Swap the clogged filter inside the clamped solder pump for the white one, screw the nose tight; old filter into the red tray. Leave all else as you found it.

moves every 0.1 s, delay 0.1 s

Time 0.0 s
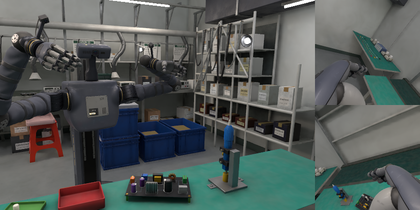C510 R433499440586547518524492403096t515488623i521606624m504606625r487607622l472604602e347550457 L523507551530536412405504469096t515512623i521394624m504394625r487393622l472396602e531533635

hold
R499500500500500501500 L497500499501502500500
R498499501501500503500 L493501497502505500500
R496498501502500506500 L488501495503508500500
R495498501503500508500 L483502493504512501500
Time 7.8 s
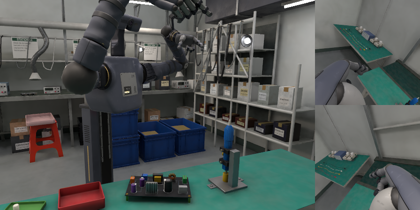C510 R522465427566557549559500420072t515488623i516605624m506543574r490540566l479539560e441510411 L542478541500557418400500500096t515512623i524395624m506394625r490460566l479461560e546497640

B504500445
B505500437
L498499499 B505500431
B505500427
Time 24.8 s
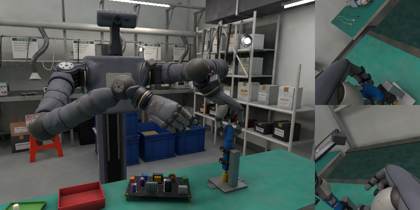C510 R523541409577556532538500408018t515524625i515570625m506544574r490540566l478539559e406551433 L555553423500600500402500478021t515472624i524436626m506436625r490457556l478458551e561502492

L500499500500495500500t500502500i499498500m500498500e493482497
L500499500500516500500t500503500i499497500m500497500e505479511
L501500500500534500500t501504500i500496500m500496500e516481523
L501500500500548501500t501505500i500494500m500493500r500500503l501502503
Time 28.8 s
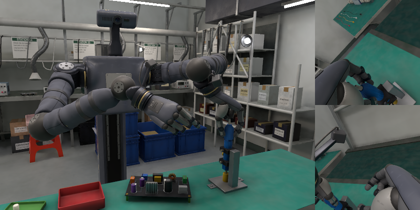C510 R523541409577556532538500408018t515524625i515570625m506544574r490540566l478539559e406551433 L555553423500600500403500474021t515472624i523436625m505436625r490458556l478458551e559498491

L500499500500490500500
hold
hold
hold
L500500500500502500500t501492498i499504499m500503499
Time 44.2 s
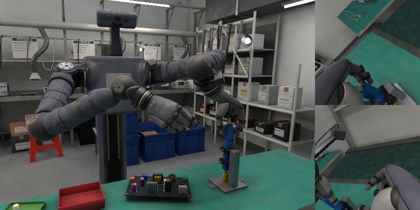C510 R523541409577556532538500408018t515524625i515570625m506544574r490540566l478539560e406551433 L555552423500600500400500494034t514478625i524429625m506430625r490459557l479460552e564495497

L500500501500553500500r500500504l500501503
L500500501499553500500r500500502l500500502
L499501500500553500500r500500502l500500502e524507541
L500501500500553500500r500500502
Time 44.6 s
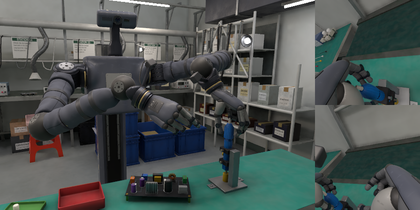C510 R523541409577556532538500408018t515524625i515570625m506544574r490540566l478539559e406551433 L555552423500600500426500567035t515479625i524428625m506428625r490460562l479461557e575496514

L500500500500549501500m501500500r500500502l500500502
L500500501500544501500r500500502e510509522
L501500500499542501500r500500502l500500502
L501500499499541501500
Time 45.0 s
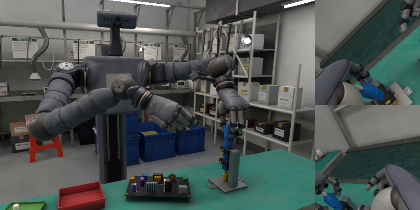C510 R523541409577556532538500408018t515524625i515570625m506544574r490540566l478539560e406551433 L555552423501600501490499599036t515479625i524428625m507428625r490460565l478461559e580500524

L500500500500540500500
L500500500500541500500e499523490
L500500499500543500500e495533479
Re500501501 L501501500500546500500t500494500i500505500m500505500e489532470
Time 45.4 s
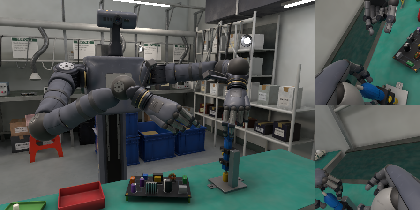C510 R523541409577556532538500408018t515524625i515570625m506544574r490540566l478539560e406551433 L555552423500600500549500587036t515479625i524428625m507428625r490460566l478461560e579511519

L500501500500550500500
L499501500500549500500t500494500i500505500m500505500
L499500500500540500500t500495500i500505500m500505500
L499499500500525499500t500499500i500505500m500505500
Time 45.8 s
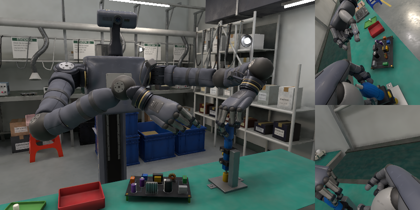C510 R523541409577556532538500408018t515524625i515570625m506544574r490540566l478539559e406551433 L555552423499600500594501533025t515473625i524433625m507433625r490460566l478461560e570515503

L500499500500501499500i500506500m499500500
L501499500500477499500t499495498i499501499m500501499
L502499501500459499500t500487497i499503499m500504498r500500498l501500498e524499539
L501498501500450499500t502483495i498506497m500507497r500500497
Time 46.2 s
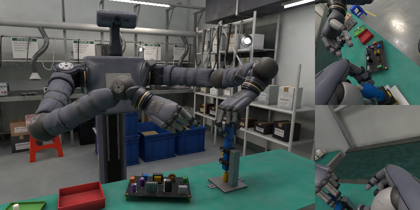C510 R523541409577556532538500408018t515524625i515570625m506544574r490540566l478539559e406551433 L555552423500600500590500543024t515473625i524435626m506435625r490460566l478461560e575515510

L500498500500450500500t502481495i498510497m499510497l501499497
L500498500499453500500t502483495r500500497l501500497
L500497500499455500500r500500497l501500497
L500498500499457500500r500500497l500500498e504486512
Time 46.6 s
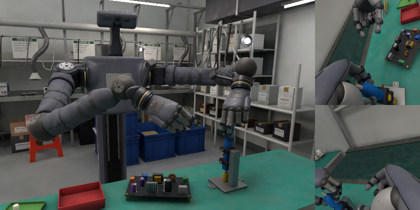C510 R523541409577556532538500408018t515524625i515570625m506544574r490540566l478539560e406551433 L555552423500600501538499592021t515471624i524435625m506435626r490460562l479461556e581512522

L500498499499457500500r500500497l500500498
L500498499500456500500
L500498499500454500500r500499497l500499498
L500498499500450500500
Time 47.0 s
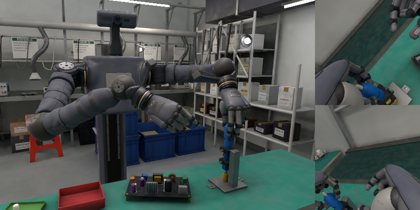C510 R523541409577556532538500408018t515524625i515570625m506544574r490540566l478539560e406551433 L555552423500600501473499596021t516472624i524435625m506436626r490460559l479461554e580508520

L500497500500447500500
L500496500500445500500r499499498l500499498
L501496499500445499500
L500496500500445499500e471489458
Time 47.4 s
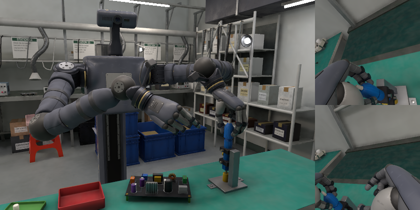C510 R523541409577556532538500408018t515524625i515570625m506544574r490540566l478539560e406551433 L555551423499600500412499548021t516472625i524436625m506436626r490458557l478459552e571507504

L500496500501445500500e467474462
L500496500501454500500e469473469
L500495500500465499500e475480478
L500499501500480500500e485490487
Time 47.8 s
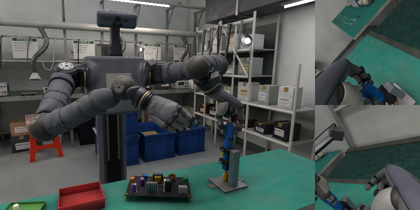C510 R523541409577556532538500408018t515524625i515570625m506544574r490540566l478539560e406551433 L555550423500600500403500477021t515472625i524436625m506437625r490458556l478459551e559497491

L500501501501493501500
hold
L500500500500500500500
hold
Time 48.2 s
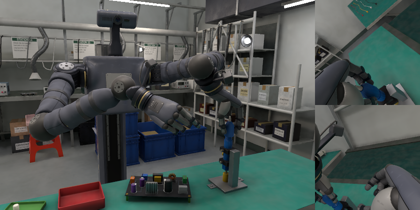C510 R523541409577556532538500408018t515524625i515570625m506544574r490540566l478539559e406551433 L555550423500600500406500465021t515472625i524436625m506437625r490458556l478459551e557497490

L499499500
L500494500e498491501
L500486500e497484503
L502478503498503501500e502479509
L504475506495506501500e510479518
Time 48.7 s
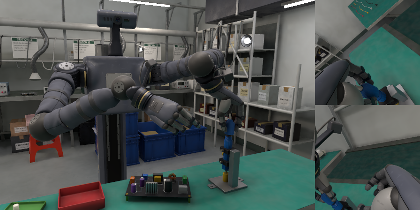C510 R523541409577556532538500408018t515524625i515570625m506544574r490540566l478539560e406551433 L555546423500600499406500466021t515472625i524436625m506437625r490458556l478459551e557491492

L508482510491509502500
L511494512488512503500
L512500512487514503500
L512501513487514502500
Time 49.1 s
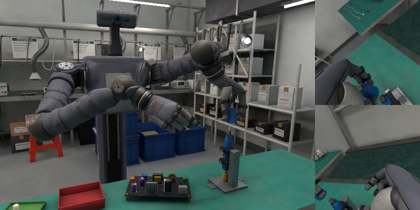C510 R523541409577556532538500408018t515524625i515570625m506544574r490540566l478539560e406551433 L559540427495599485402493482021t515472625i524436625m506437625r490458556l478459551e568488506

L511500513487513502500
L511500512488513503500
L511501512488514503500
L512502513487514503500
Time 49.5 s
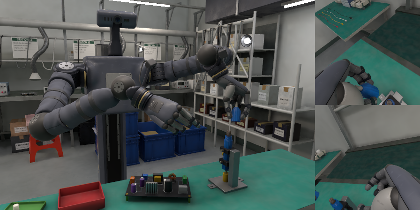C510 R523541409577556532538500408018t515524625i515570625m506544574r490540566l478539559e406551433 L564540431487594468401487504021t516472625i524436625m506437625r490458556l478459551e579493524

L512502513487513503500
L512501512487513503500
L512501512487514502500
R500500500 L512502512487514502500
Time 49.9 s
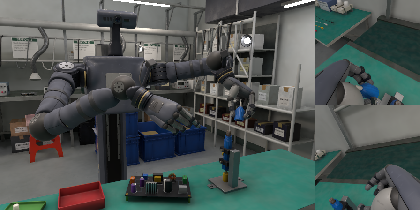C510 R523541409577556532538500408018t515524625i515570625m506544574r490540566l478539559e406551433 L569541436474585454405486528021t516472625i524436625m506437625r490458556l478459551e584501544

R507501504499500501500 L512502512487513503500t500482495m500508496r500499500l500499500
R517502510499501502500 L512502511487514503500
R530503517499503503500e526494501 L512502511487514503500
R540505522499504504500e532483498 L513501512487514503500
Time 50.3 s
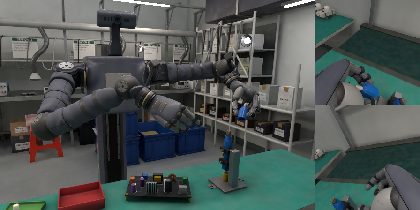C510 R528542412576558530537500407018t515524625i515570625m506544574r490540566l478539559e413550434 L573541441460574446414490550021t515472624i524436625m506436625r490458556l478458551e584508561

R544505525498504504500e534472496 L512502511488513503500
R543505524498504504500e536470499 L511501510488512503500
R534504519499503503500e532477503 L509501508490510502500
R524503513499502503500e523482503 L507501505493507501500
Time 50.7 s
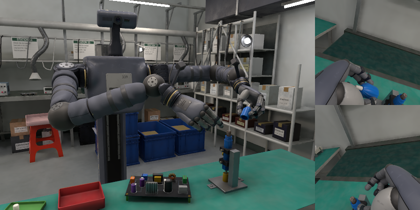C510 R547544422574563525532500405018t515524625i515570625m506544574r490540566l478539560e428538433 L578542445446562442425497566021t515472624i524436625m506436625r490457556l478458551e582512571

R512502507e512488501 L503500502
R503500502 L500500501499501500500
hold
hold
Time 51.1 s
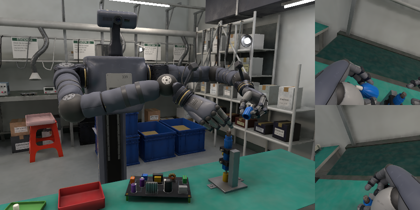C510 R552545424573565523530500405018t515524625i515570625m506544574r490540566l478539560e431535434 L579542446443559442428500570021t515472624i524436625m506436625r490457556l478458551e582512572

R503505498t501504500i500498500 L500499500
R507511496t501504499i500497499
R506513497t501510498i501492498m500500498r500500498l501500499
R503511498t500505500i500496500m500500501r500499500l501500500
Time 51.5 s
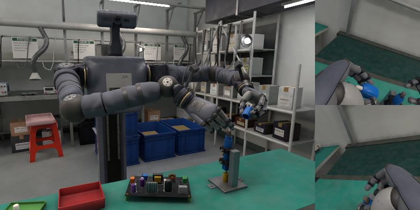C510 R554548423573564524531500405013t515527624i516568625m506544574r490540566l478539559e432536435 L579542446443559442428500570021t515472624i524436625m506436625r490457556l478458551e582512572

R500510499500501500500t499502501m500500501r500500501
R499508500t499501501i499499501r500500501
Rt500503500i500497500
R500501500t500505500i500496500
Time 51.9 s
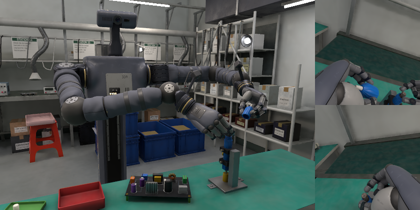C510 R554552423573565523530500405007t515531625i515564625m506544574r490540566l479539559e432538435 L579542446443559442428500570021t515472624i524436625m506436625r490457556l478458551e582512572

Rt500505500i500496500
Rt499500500i500496500
Rt500499500i500495500
Rt501505499i501496499m500500499
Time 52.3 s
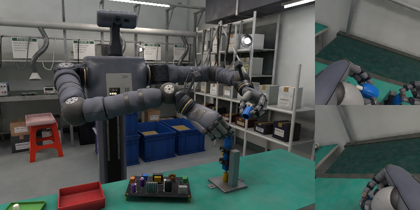C510 R554552423573564523530500405003t515534625i515560626m506544574r490540566l479539559e432538435 L579542446443559442428500570021t515472624i524436625m506436625r490457556l478458551e582512572

R500499500t501513496i501491497m500500497r500500497l500500498
R500496500t502520493i503486494
R500492500i503485494m500500497r500500497l500500497
R499489500i503484494m500500497r500500497
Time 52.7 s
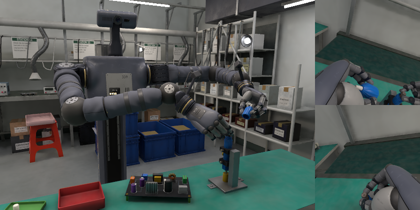C510 R554551423573565523530500405000t515536624i516559625m506544572r490540564l479539558e433538435 L579542446443559442428500570021t515472624i524436625m506436625r490457556l478458551e582512572

R499487500m500500497r500500497l501501498
R499486499m500500497r500500497l501501498
R500487500m500500497r500500497l501501498
R500492500
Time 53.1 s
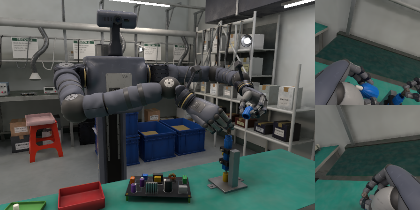C510 R554546423573564523530500405000t515537624i517559625m506544568r490540561l479540555e433534434 L579542446443559442428500570021t515472624i524436625m506436625r490457556l478458551e582512572

Rm500500497r500501497l500500498
hold
Rt503517494m500500497l500500498
R498500500
R490497498m500501498r500501499l500501499
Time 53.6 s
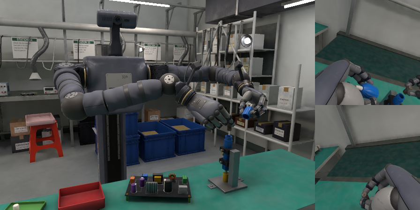C510 R554545423573564523530500405000t515537624i517559625m506544564r490541557l479541552e433534434 L579542446443559442428500570021t515472624i524436625m506436625r490457556l478458551e582512572

R480493495500501501500
R467491492499501502500
R456491489499502503500r499501499l500501499
R450495488500502503500
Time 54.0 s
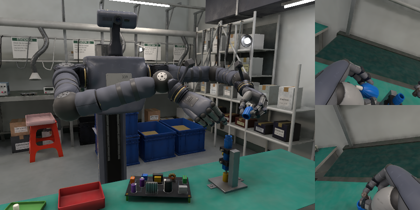C510 R543542420572566521528500404000t515537624i517559625m506545563r490542557l478542551e421533429 L579542446443559442428500570021t515472624i524436625m506436625r490457556l478458551e582512572

R448500488500502503500
R448506487499502503500
R448510487499502504500e453508498
R448513488499501504500e452508501
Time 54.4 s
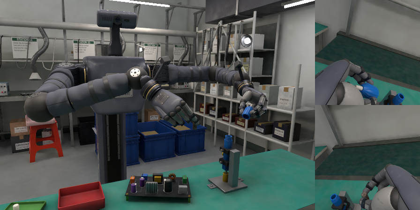C510 R520543414570570518525500403000t515537624i517559625m506545563r490542556l478542551e400535427 L579542446443559442428500570021t515472624i524436625m506436625r490457556l478458551e582512572

R449515488500501503500e450503503
R451518488500502503500e452502506 Lt502482495m500507497
R451520489499502503500e454504510
R452521489499502503500
